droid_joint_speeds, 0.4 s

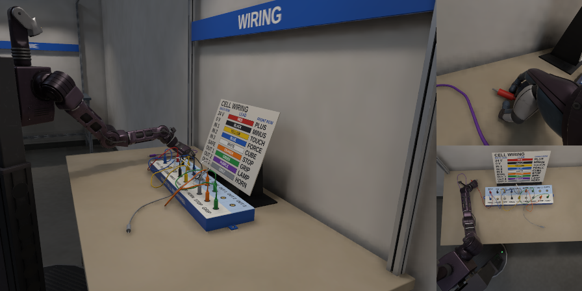R joints 37 4 36 61 -43 -53 80, 590 -445 -2, 51 -5 -86, -10 -100 0, 12, tips 15 22 90, 15 56 91, 6 37 62, -8 34 55, -18 33 50. Torso joints 691. Base. Camera -818 -1207 481, 89 38 -25, 40 -92 3

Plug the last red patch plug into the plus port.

[0.00, 0.00, 0.00, 0.00, 0.00, 0.00, 0.00, 0.94, 0.001, 0.013, -0.001, 0.000, -0.014, -0.001, -0.003, 0.001, 0.003, 0.000, 0.000, 0.000, 0.000, 0.000, 0.000, 0.000, 0.000, 0.000, 0.000]
